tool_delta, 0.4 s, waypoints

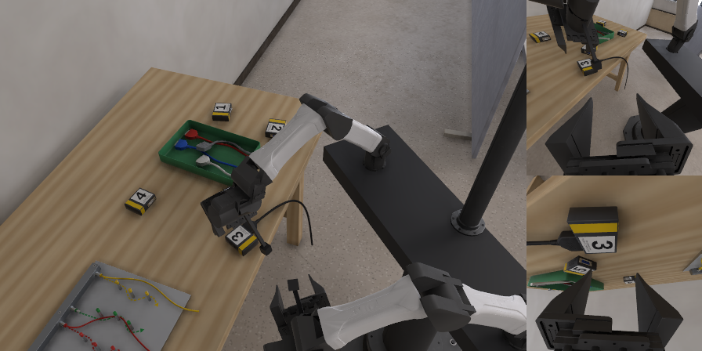R -141 1020 757, -50 75 43, -75 -12 -65, 75. L 31 952 537, -9 44 89, 95 -22 21, 75. Camera 1096, -3 73 68, 100 4 0

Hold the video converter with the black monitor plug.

R555470458504492484500 L500500500500500500500
